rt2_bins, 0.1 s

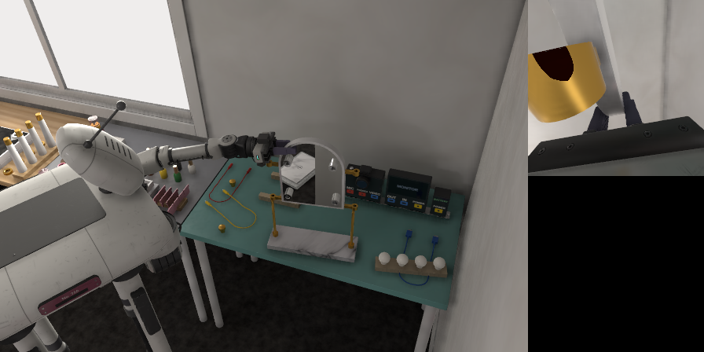R 748 -1 465, 62 -77 11, 78 63 0, 24. Base. Camera 17 -985 1415, 40 64 -66, 81 -58 -8

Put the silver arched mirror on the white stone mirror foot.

0 128 128 125 128 128 128 255 128 128 128
